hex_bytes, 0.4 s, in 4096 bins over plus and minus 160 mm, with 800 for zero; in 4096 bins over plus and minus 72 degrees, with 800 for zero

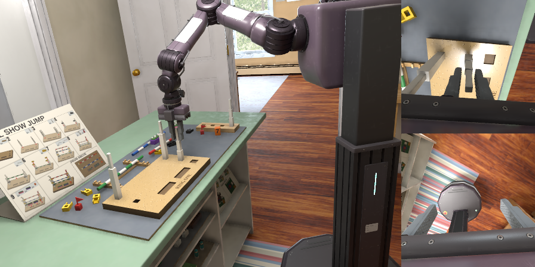R 554 280 1580, 0 100 0, 99 0 15, 110. L -137 431 1174, 0 100 0, 91 0 -42, 22. Base. Camera 1379, -4 34 94, 99 11 0

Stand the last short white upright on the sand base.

80080080080080080000080F8055EF805802800CC2800800800
